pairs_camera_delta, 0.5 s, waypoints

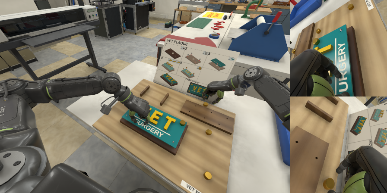R 349 17 645, 0 71 70, -73 -48 49, 22, tips 15 21 124, 15 72 125, 6 43 74, -10 41 66, -22 39 59. L -22 116 538, 0 71 71, -97 -16 16, 17, tips 15 -24 124, 15 -69 125, 6 -43 74, -10 -40 66, -21 -39 59. Base. Camera 530, 0 -71 -70

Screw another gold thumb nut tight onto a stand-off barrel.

R: position x=+1 y=+3 z=+12 rotation rx=-0.1 ry=-0.4 rz=-0.3 grip=-1 thumb thumb_x=+0 thumb_y=+0 thumb_z=+0 index index_x=+0 index_y=+0 index_z=+0 middle middle_x=+0 middle_y=+1 middle_z=+0 ring ring_x=+0 ring_y=+0 ring_z=+0 little little_x=+0 little_y=+0 little_z=+0 | L: position x=-2 y=+10 z=+9 rotation rx=-0.4 ry=-0.1 rz=+0.2 grip=-1 thumb thumb_x=+0 thumb_y=-1 thumb_z=+1 index index_x=+0 index_y=-1 index_z=+1 middle middle_x=+0 middle_y=+0 middle_z=+0 ring ring_x=+0 ring_y=+0 ring_z=+0 little little_x=+0 little_y=+0 little_z=+0 | base forward=+0 left=+0 turn_left=+0.0
